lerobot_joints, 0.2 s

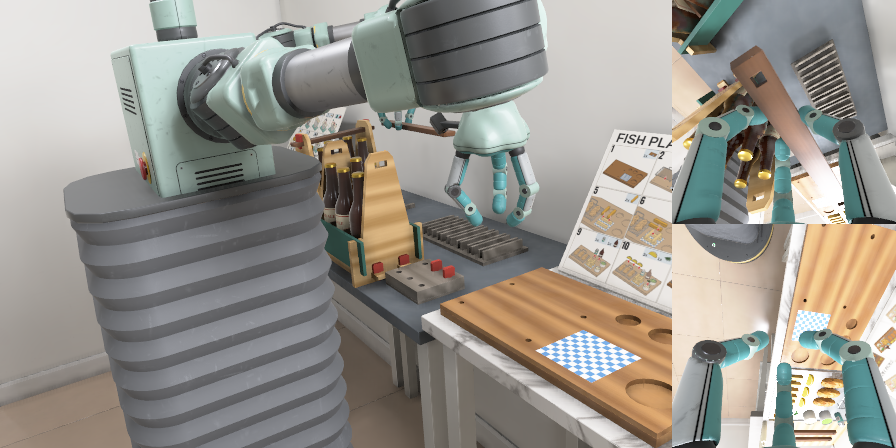R joints 131 80 -123 136 -116 104 -138, 329 -357 295, 7 3 -100, 94 -35 6, 38, tips 0 -27 147, 23 13 146, -23 14 147. L joints 100 39 -94 70 -123 116 -8, 598 304 319, 0 0 -100, 100 0 0, 37, tips 0 26 151, 23 -14 147, -22 -15 147. Torso joints 496. Base. Camera -157 -912 538, 39 87 -31, 89 -44 -11
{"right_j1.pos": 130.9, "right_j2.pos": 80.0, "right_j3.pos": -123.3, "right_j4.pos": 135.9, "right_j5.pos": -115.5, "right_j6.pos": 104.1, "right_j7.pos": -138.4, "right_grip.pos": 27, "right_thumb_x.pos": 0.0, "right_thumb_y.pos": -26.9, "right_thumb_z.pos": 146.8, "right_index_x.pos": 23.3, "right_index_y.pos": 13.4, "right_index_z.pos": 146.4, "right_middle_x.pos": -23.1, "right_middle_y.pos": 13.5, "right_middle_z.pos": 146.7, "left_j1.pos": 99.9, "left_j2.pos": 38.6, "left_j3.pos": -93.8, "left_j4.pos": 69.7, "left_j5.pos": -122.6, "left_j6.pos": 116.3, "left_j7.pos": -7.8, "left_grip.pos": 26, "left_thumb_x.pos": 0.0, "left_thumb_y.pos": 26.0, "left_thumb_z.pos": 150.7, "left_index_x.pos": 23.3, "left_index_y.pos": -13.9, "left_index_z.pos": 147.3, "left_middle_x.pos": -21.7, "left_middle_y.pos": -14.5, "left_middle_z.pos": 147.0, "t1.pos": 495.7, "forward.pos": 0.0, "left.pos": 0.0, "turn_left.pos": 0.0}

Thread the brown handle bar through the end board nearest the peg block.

{"right_j1.pos": 130.9, "right_j2.pos": 80.0, "right_j3.pos": -123.3, "right_j4.pos": 135.9, "right_j5.pos": -115.6, "right_j6.pos": 104.1, "right_j7.pos": -138.4, "right_grip.pos": 27, "right_thumb_x.pos": 0.0, "right_thumb_y.pos": -26.8, "right_thumb_z.pos": 146.8, "right_index_x.pos": 23.5, "right_index_y.pos": 13.9, "right_index_z.pos": 146.4, "right_middle_x.pos": -23.2, "right_middle_y.pos": 13.5, "right_middle_z.pos": 146.7, "left_j1.pos": 100.1, "left_j2.pos": 38.5, "left_j3.pos": -94.0, "left_j4.pos": 70.3, "left_j5.pos": -122.4, "left_j6.pos": 116.3, "left_j7.pos": -9.0, "left_grip.pos": 15, "left_thumb_x.pos": 0.0, "left_thumb_y.pos": 9.7, "left_thumb_z.pos": 145.0, "left_index_x.pos": 17.2, "left_index_y.pos": -1.5, "left_index_z.pos": 143.4, "left_middle_x.pos": -16.7, "left_middle_y.pos": -3.0, "left_middle_z.pos": 143.4, "t1.pos": 495.7, "forward.pos": -0.1, "left.pos": -0.1, "turn_left.pos": 0.0}
